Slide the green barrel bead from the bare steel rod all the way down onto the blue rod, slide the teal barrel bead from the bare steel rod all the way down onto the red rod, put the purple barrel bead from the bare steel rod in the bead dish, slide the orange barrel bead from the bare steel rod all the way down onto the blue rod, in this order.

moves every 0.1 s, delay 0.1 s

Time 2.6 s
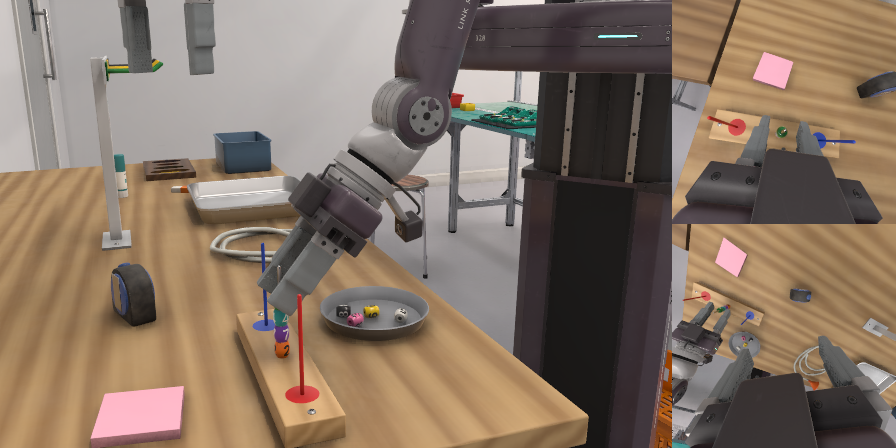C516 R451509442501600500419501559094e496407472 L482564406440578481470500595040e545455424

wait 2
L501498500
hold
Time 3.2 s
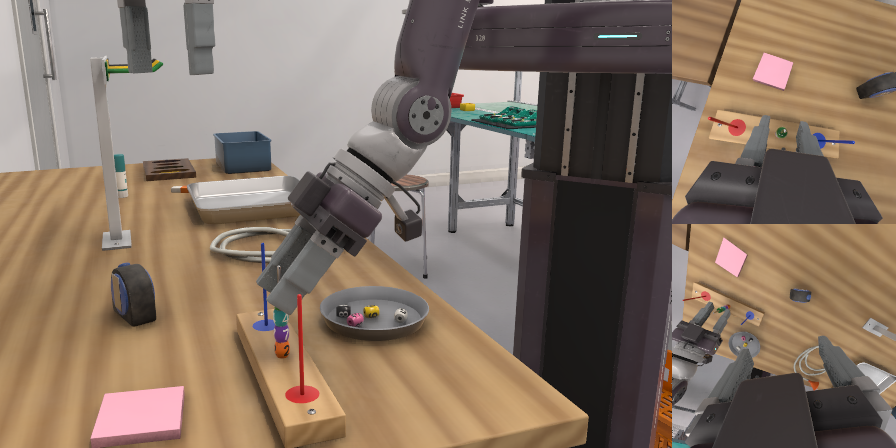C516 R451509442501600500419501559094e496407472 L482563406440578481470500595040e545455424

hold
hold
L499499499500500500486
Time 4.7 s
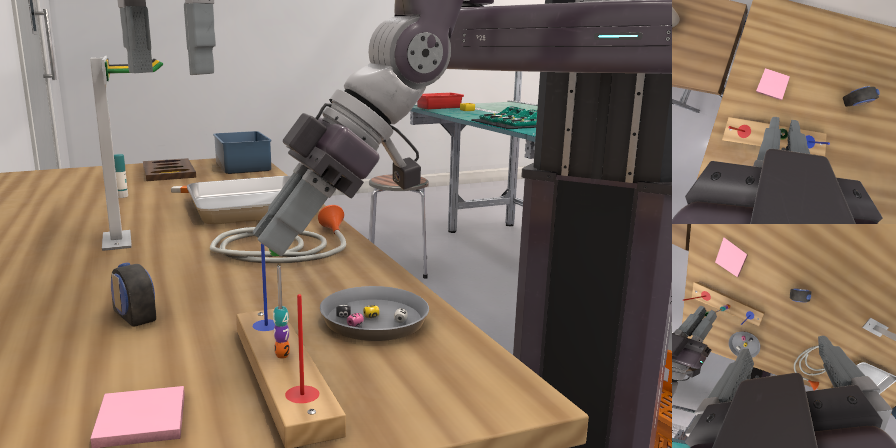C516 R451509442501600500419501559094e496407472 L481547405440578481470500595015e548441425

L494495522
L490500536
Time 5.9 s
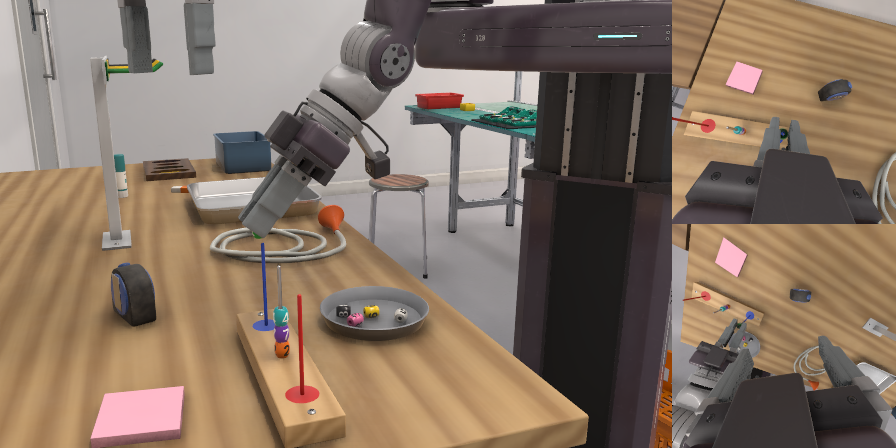C516 R451509443501600500419501559094e496407472 L475551424440578481470500595015e543445438

L504502500
L502503500
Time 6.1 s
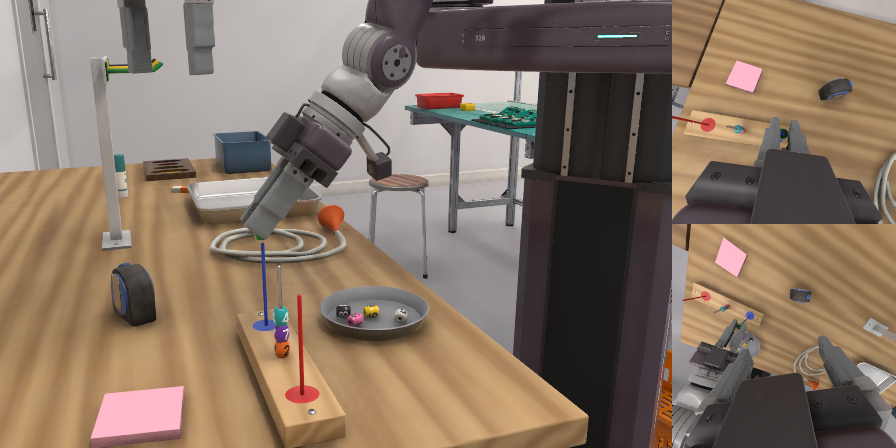C516 R451509442501600500419501559094e496407472 L475551424440578481470500595015e543445438

L501504500
L501505500
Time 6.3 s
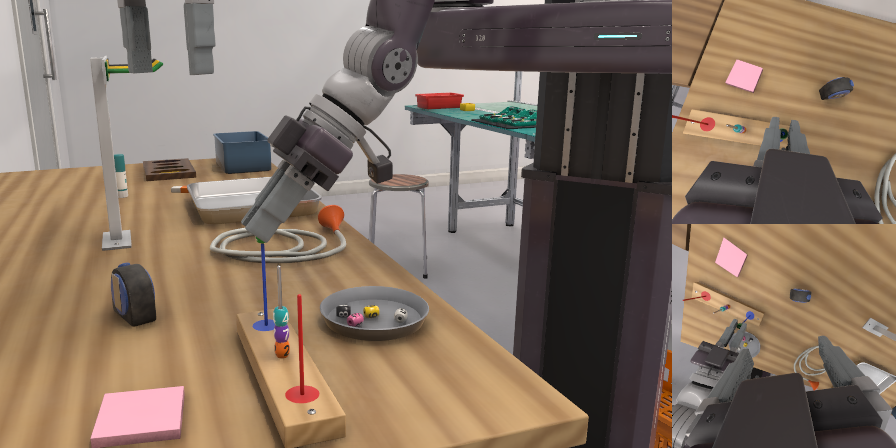C516 R451509442501600500419501559094e496407472 L475552424440578481470500595015e543446438

L501508500
L502512500
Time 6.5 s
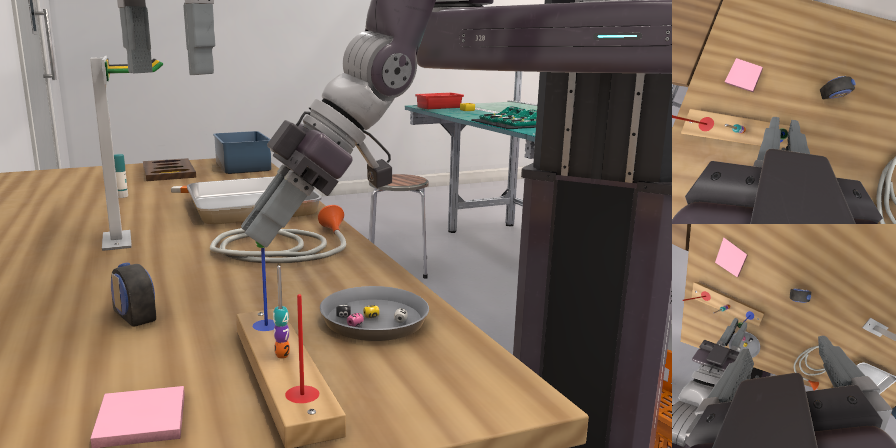C516 R451509442501600500419501559094e496407472 L475554424440578481470500595015e543448438

L502519500
L502525500
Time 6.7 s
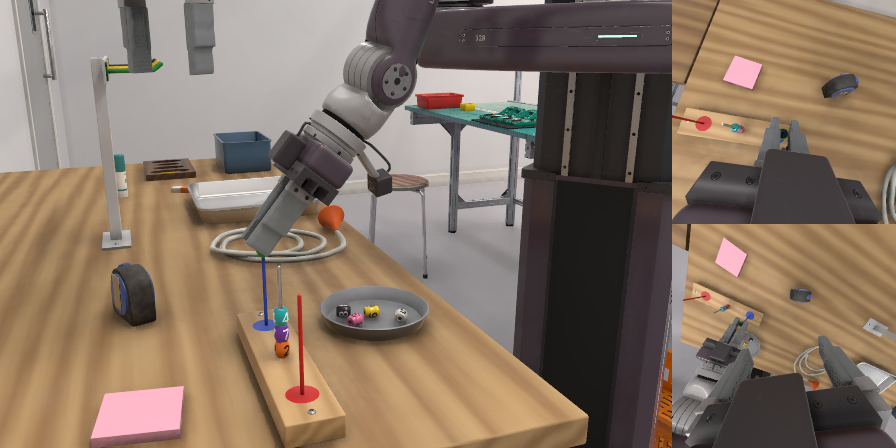C516 R451509442501600500419501559094e496407472 L475560424440578481470500595015e542451438

L501530501
L501533501
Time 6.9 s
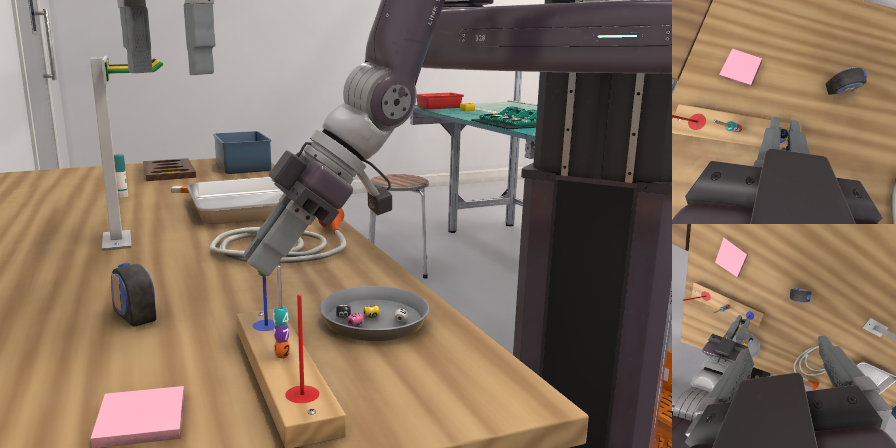C516 R451509442501600500419501559094e496407472 L475567424441578481469500595015e541457438

L502532500
L502527500
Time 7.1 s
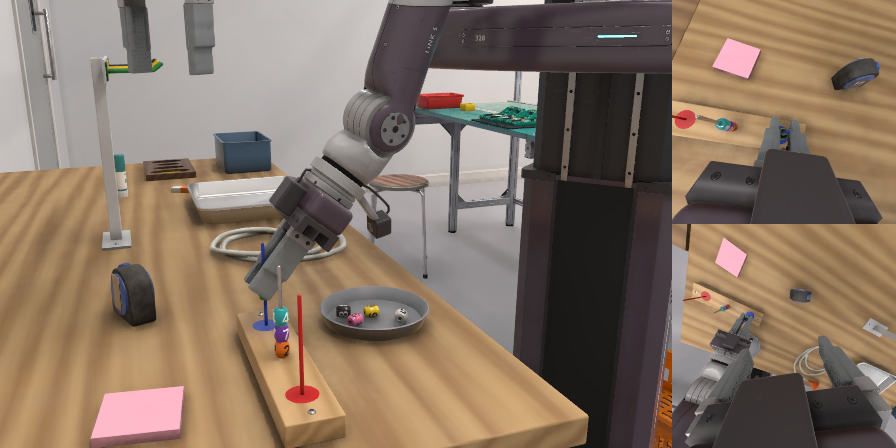C516 R451509442501600500419501559094e496407472 L475574424440578481470500595015e541464438

L502517500
L501507501
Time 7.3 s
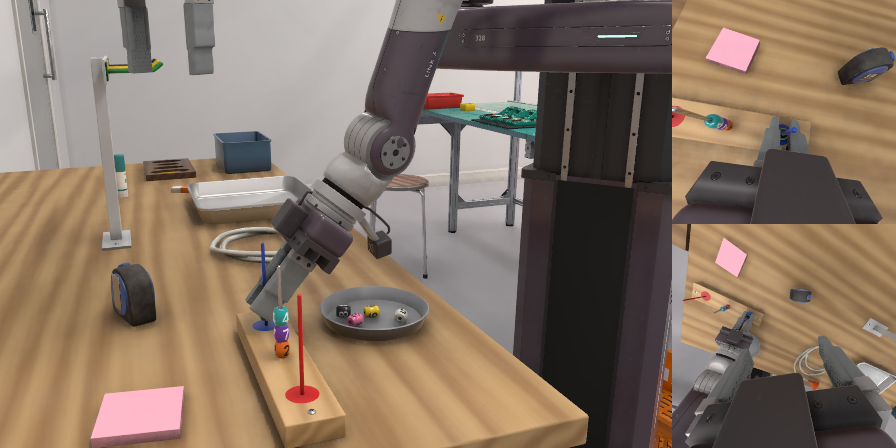C516 R451509442501600500419501559094e496407472 L475576424440578481470500595015e541469438

L501501501
hold
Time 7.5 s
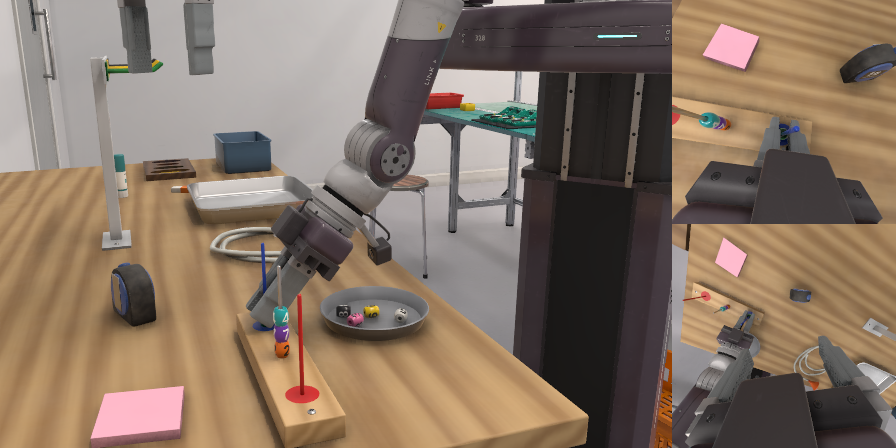C516 R451509442501600500419501559094e496407472 L475577424440578481470500595015e541469438

L502500500
hold
L502500500500500500525
hold
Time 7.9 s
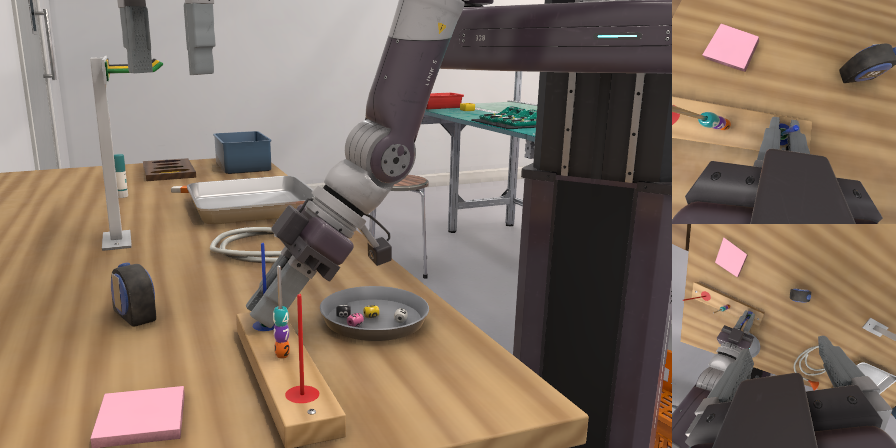C516 R451509443501600500419501559094e496407472 L475577424440578481470500595023e541469438

hold
hold
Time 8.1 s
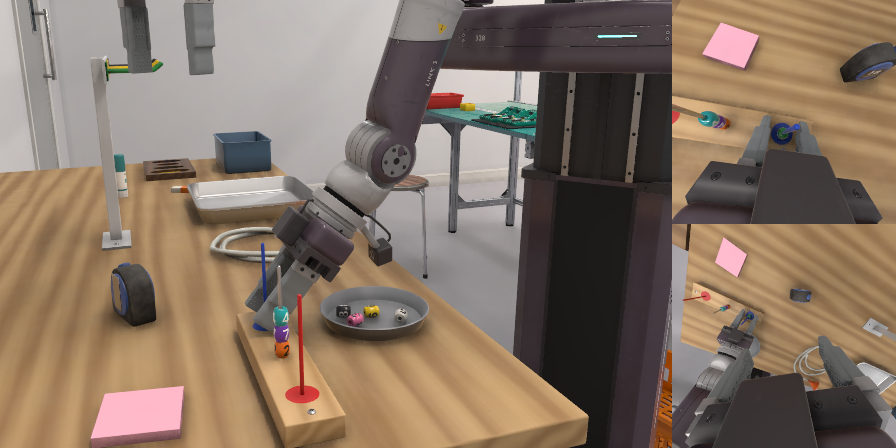C516 R451509442501600500419501559094e496407472 L475577424440578481470500595040e541470438

L502498500
L509495503
L517491505
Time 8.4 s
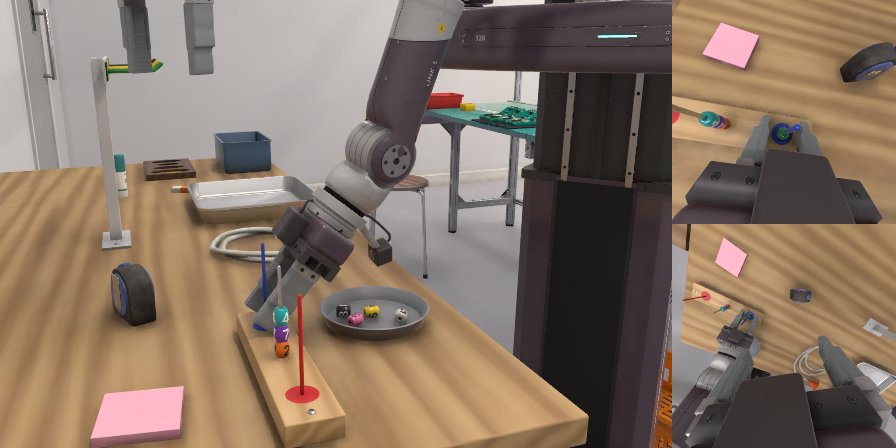C516 R451509442501600500419501559094e496407472 L477577425440578481470500595040e541468438

L524486503
L528483497
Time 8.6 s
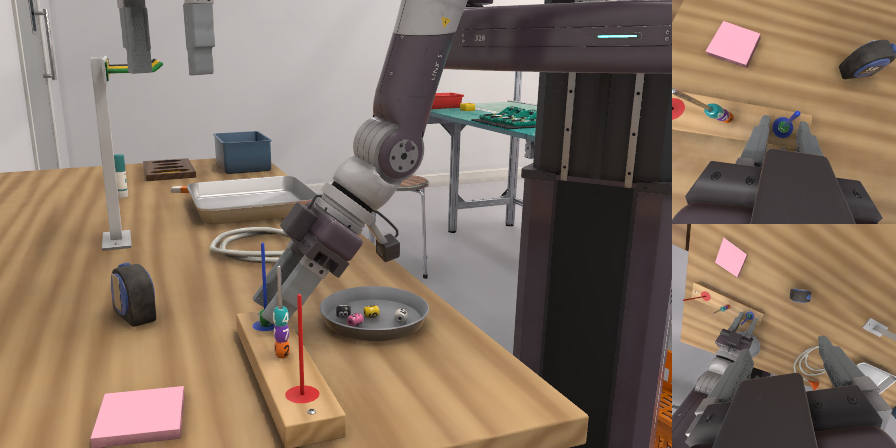C516 R451509442501600500419501559094e496407472 L480575425440578481470500595040e542464438

L525481482
L519481468
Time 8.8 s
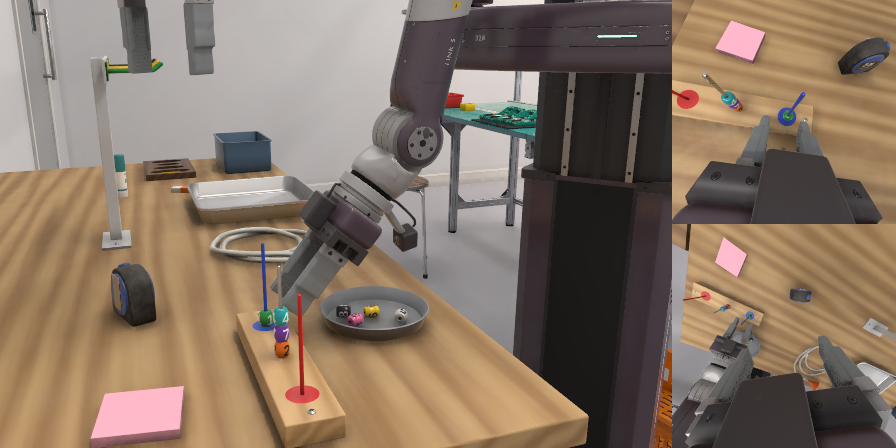C516 R451509443501600500419501559094e496407472 L487570422440578481470500595040e543459435

L511484463
L503489465
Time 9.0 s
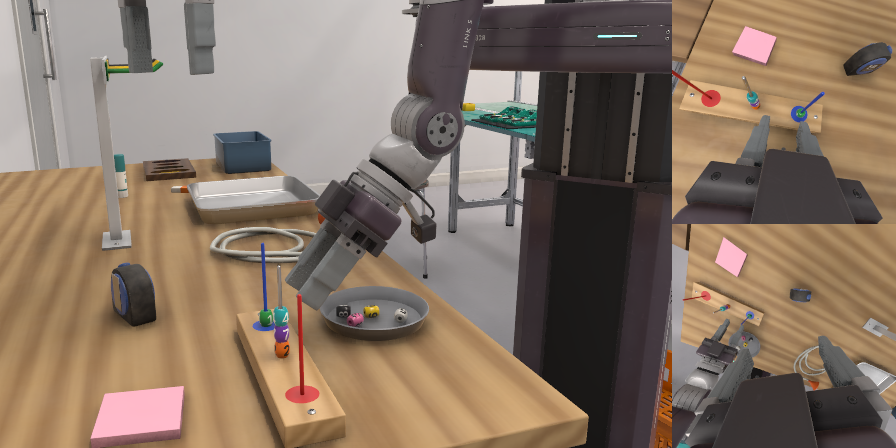C516 R451509442501600500419501559094e496407472 L489566414440578481470500595040e545455429

L490497472
L480503481
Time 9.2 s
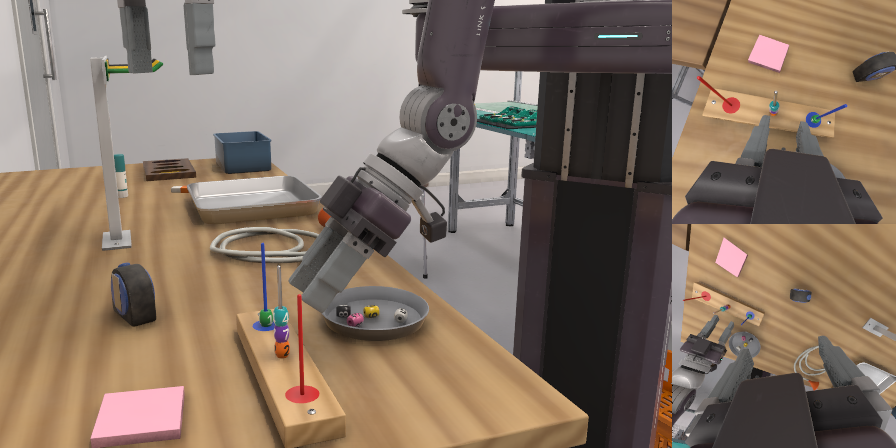C516 R451509442501600500419501559094e496407472 L489566409440578481470500595040e546456425

L481506489
L487504494
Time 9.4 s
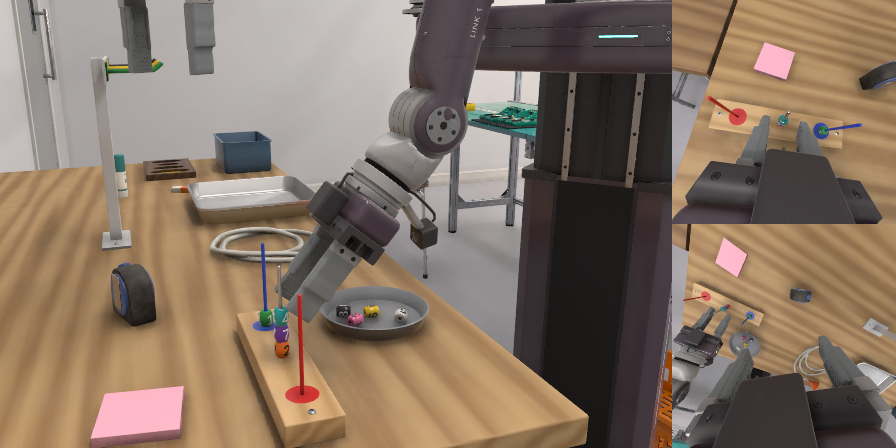C516 R451509442501600500419501559094e496407472 L483567406440578481470500595040e545459424

L494501498
hold
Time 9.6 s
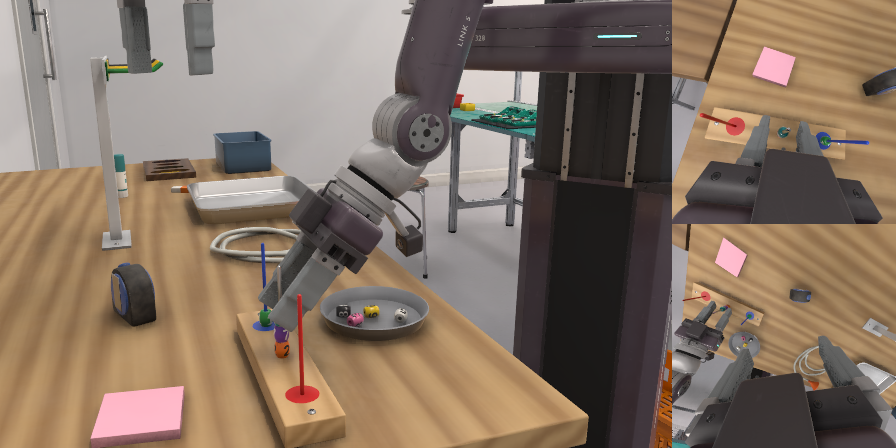C516 R451509442501600500419501559094e496407472 L481568405440578481470500595040e544460424

hold
hold
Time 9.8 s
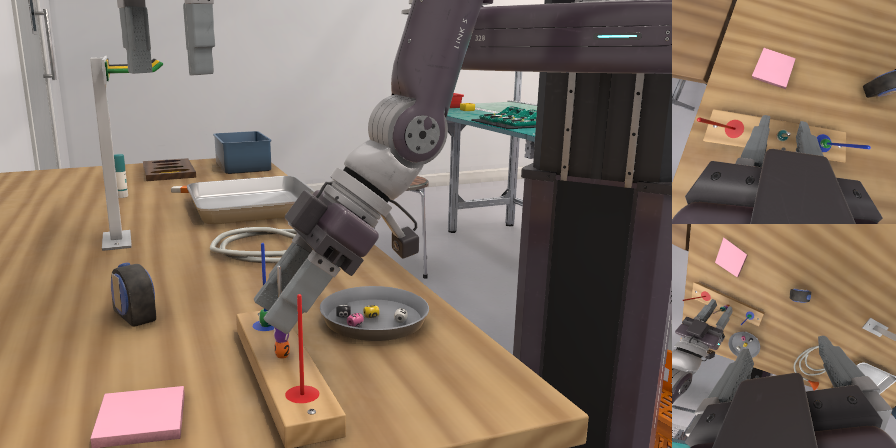C516 R451509442501600500419501559094e496407472 L481568405440578481470500595040e544460424

L501499500500500500486
L501498500500500500460
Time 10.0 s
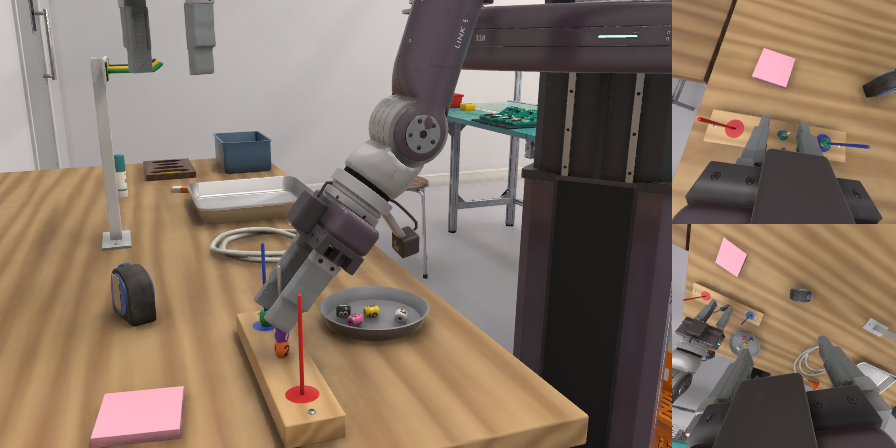C516 R451509442501600500419501559094e496407472 L481568405440578481470500595028e544460424

hold
hold
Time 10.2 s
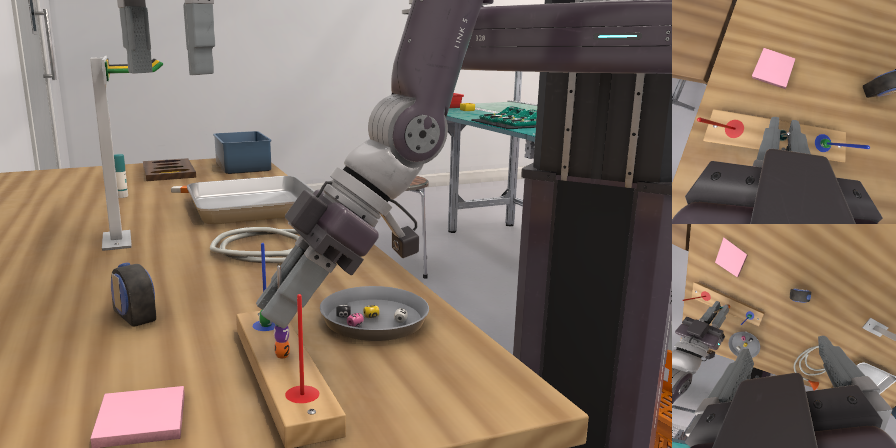C516 R451509442501600500419501559094e496407472 L481568405440578481470500595015e544460424

hold
L501497500
L501486500
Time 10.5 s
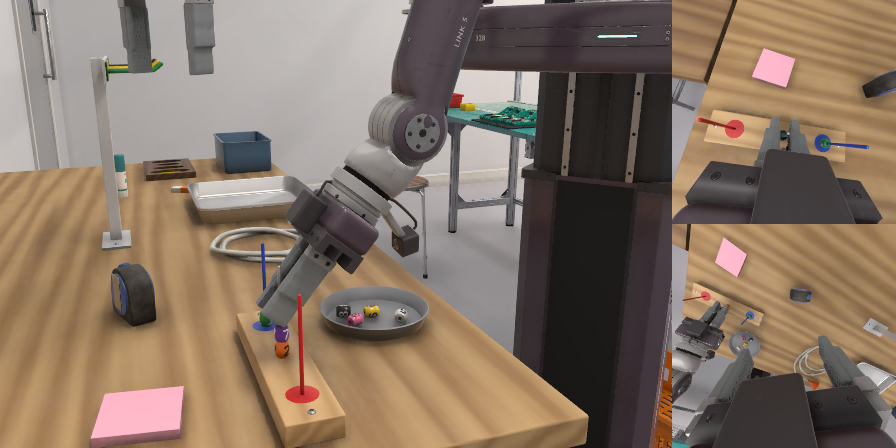C516 R451509442501600500419501559094e496407472 L481567405440578481470500595015e544460424

L501473500
L501460500
